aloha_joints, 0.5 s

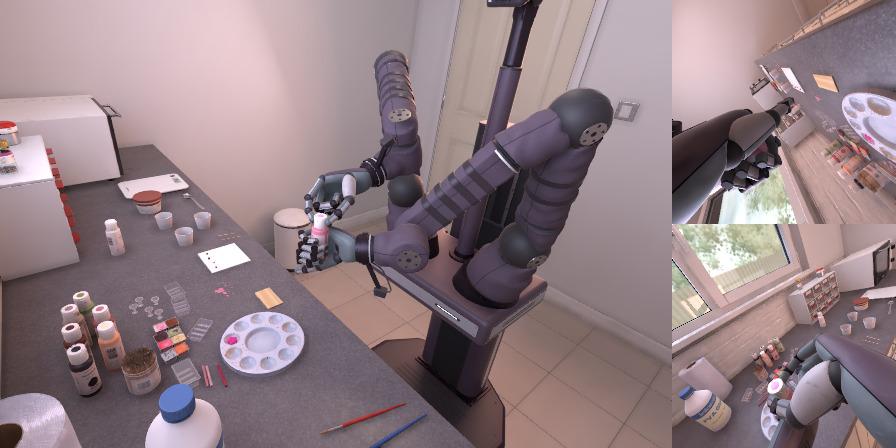R joints -46 1 -1 124 91 -58 -10, 513 -18 249, 74 44 -50, 51 -86 0, 7, tips 18 27 139, 15 60 139, 7 37 65, -9 37 58, -23 36 52. L joints -21 17 5 138 -24 -43 -99, 594 -25 163, 98 -18 -8, 19 97 14, 0, tips 73 -108 89, 22 -29 65, 6 -25 56, -10 -23 53, -26 -28 68. Torso joints 478. Camera 910 514 594, -56 -68 -47, -79 61 5
[-0.364, 0.292, 0.080, 2.415, -0.423, -0.752, -1.721, 0.00, 0.073, -0.108, 0.089, 0.022, -0.029, 0.065, 0.006, -0.025, 0.056, -0.010, -0.023, 0.053, -0.026, -0.028, 0.068, -0.797, 0.018, -0.011, 2.163, 1.588, -1.008, -0.175, 0.06, 0.018, 0.027, 0.139, 0.015, 0.060, 0.139, 0.007, 0.037, 0.065, -0.009, 0.037, 0.058, -0.023, 0.036, 0.052, 0.478]

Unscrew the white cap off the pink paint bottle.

[-0.172, 0.332, 0.081, 2.375, -1.074, -0.836, -1.384, 0.00, 0.071, -0.109, 0.089, 0.022, -0.032, 0.060, 0.006, -0.030, 0.055, -0.011, -0.026, 0.049, -0.026, -0.029, 0.065, -0.747, -0.080, -0.063, 2.215, 1.536, -0.747, -0.294, 0.00, 0.021, 0.070, 0.118, 0.022, 0.019, 0.116, 0.007, 0.037, 0.065, -0.009, 0.037, 0.058, -0.023, 0.036, 0.052, 0.478]
